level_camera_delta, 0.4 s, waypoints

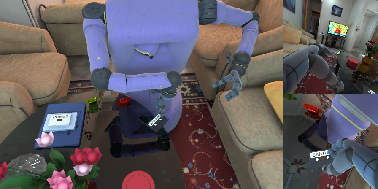R 81 745 594, -9 83 -55, -9 55 83, 35, tips 17 15 106, 26 66 107, 7 66 107. L 337 613 606, -78 52 -34, -26 23 94, 83, tips 17 11 104, 26 -92 107, 7 -92 107. Camera 814, -1 72 69, 100 2 0

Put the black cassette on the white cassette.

R522498528467539497503t500498500i500502500m500502500 L500500500500500500500
